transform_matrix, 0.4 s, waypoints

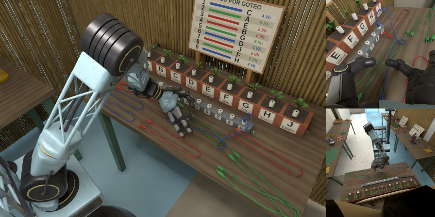R 700 -49 109, 57 -59 -57, -79 -58 -19, 22, tips 0 -24 158, 30 124 157, 0 22 160, -30 124 156. Base. Camera 120 -594 953, 42 56 -72, 76 -65 -6
matrix: 0.220 -0.789 0.574 0.700 -0.559 -0.584 -0.589 -0.049 0.800 -0.191 -0.569 0.109; gripper: 0.022; thumb: 0.000 -0.024 0.158; index: 0.030 0.124 0.157; middle: 0.000 0.022 0.160; ring: -0.030 0.124 0.156
base: 0.000 0.000 0.000

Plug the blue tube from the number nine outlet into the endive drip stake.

matrix: 0.369 -0.882 0.293 0.668 -0.782 -0.465 -0.415 0.001 0.503 -0.076 -0.861 0.105
